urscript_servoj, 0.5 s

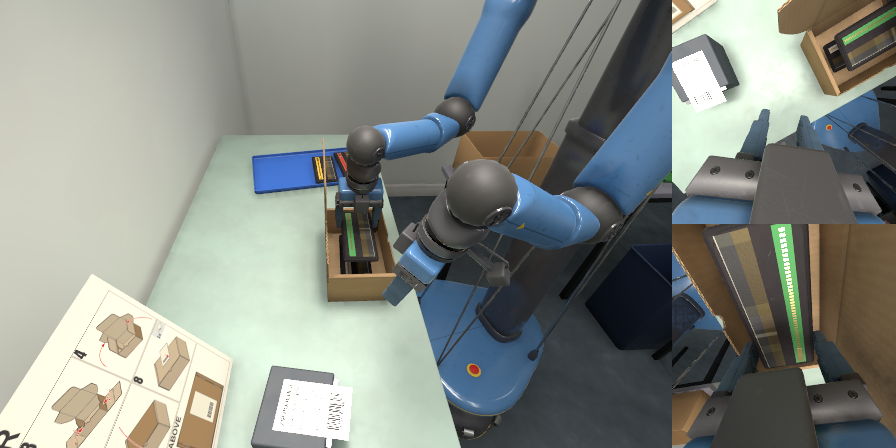R joints -25 18 83 -8 -108 -52, 495 -50 108, -4 -16 -99, 97 -24 0, 77. L joints 10 13 108 16 -111 -57, 526 233 205, 19 -22 -96, -81 -59 -2, 39. Torso joints 757. Base. Camera 732 532 635, -23 -72 -65, -96 28 2
servoj([-0.4432, 0.3221, 1.4572, -0.1342, -1.8778, -0.9144]) # right
rq_move(46) # right
servoj([0.1659, 0.2269, 1.8870, 0.2730, -1.9442, -0.9905]) # left
rq_move(148) # left
set_torso([0.757])
set_base([0.000, 0.000, 0.0000])

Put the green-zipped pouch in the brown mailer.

servoj([-0.4469, 0.3280, 1.2435, -0.1220, -1.6689, -0.8849]) # right
rq_move(67) # right
